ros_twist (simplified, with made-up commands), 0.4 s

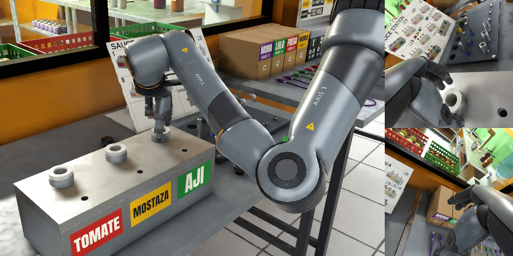R 432 -396 466, -1 0 -100, 90 -43 -1, 96, tips 17 -13 122, 29 106 123, 6 107 125, -18 107 121. L 461 272 152, 1 0 -100, -53 85 0, 60, tips 16 -8 124, 27 -84 124, 6 -85 125, -13 -41 66. Base. Camera -67 907 543, 51 -74 -43, -82 -58 3

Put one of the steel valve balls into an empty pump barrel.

right_twist: {linear: {x: 0.000, y: 0.000, z: 0.000}, angular: {x: 0.00, y: 0.00, z: 0.00}}
right_gripper: {position: 0.096}
right_thumb: {thumb_x: 0.000, thumb_y: 0.000, thumb_z: 0.000}
right_index: {index_x: 0.000, index_y: 0.000, index_z: 0.000}
right_middle: {middle_x: 0.000, middle_y: 0.000, middle_z: 0.000}
right_ring: {ring_x: 0.000, ring_y: 0.000, ring_z: 0.000}
left_twist: {linear: {x: 0.000, y: 0.000, z: 0.062}, angular: {x: 0.00, y: 0.00, z: 0.00}}
left_gripper: {position: 0.060}
left_thumb: {thumb_x: 0.000, thumb_y: 0.000, thumb_z: 0.000}
left_index: {index_x: 0.000, index_y: 0.000, index_z: 0.000}
left_middle: {middle_x: 0.000, middle_y: 0.000, middle_z: 0.000}
left_ring: {ring_x: 0.000, ring_y: 0.000, ring_z: 0.000}
cmd_vel: {linear: {x: 0.000, y: 0.000}, angular: {z: 0.000}}
